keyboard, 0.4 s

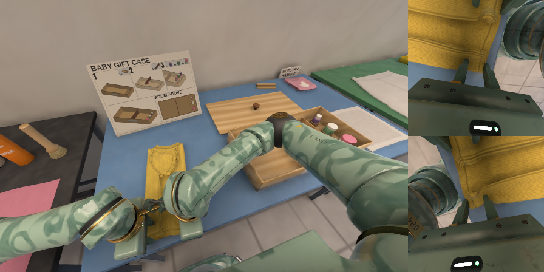R -46 477 95, -9 100 -3, -23 1 97, 33. L -152 477 70, 9 100 3, 21 1 -98, 33. Base. Head -18 48. Camera 494, 0 74 67, 100 0 0

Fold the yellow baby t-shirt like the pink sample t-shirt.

R> f2 w1 x4 L> f1 w1 x4
